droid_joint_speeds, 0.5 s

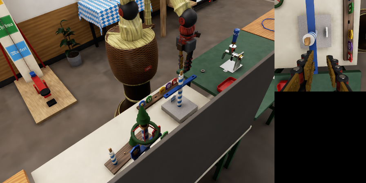R joints -2 5 32 100 -1 42 89, 533 19 305, 0 -1 -100, -100 -7 1, 28. Torso joints 277. Base. Camera 1168 -638 1012, -63 34 -69, 56 82 -10

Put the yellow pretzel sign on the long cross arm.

[0.01, -0.14, 0.24, 0.34, 0.00, -0.43, -0.04, 0.79, 0.000, 0.000, 0.000, 0.000]
